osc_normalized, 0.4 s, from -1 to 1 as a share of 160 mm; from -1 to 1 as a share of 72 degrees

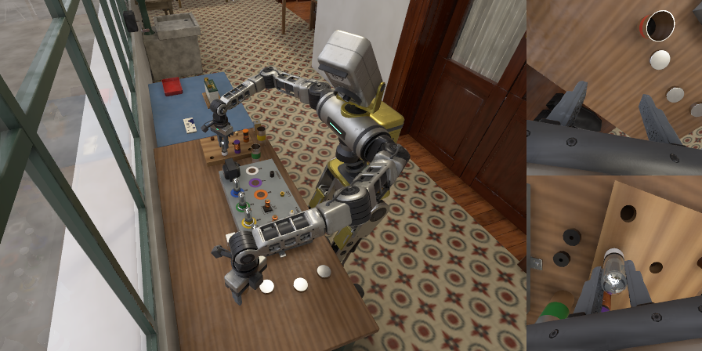R 430 -431 88, 0 0 -100, 44 -90 0, 27. L 592 363 193, 0 0 -100, -90 -44 0, 68. Base. Camera 697 768 1020, -27 -68 -69, -92 38 -2

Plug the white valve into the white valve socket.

[-0.074, 0.201, 0.274, 0.000, -0.001, -0.225, 1.00, 0.000, 0.000, 0.000, 0.000, 0.000, 0.000, -0.24, 0.000, 0.000, 0.000]
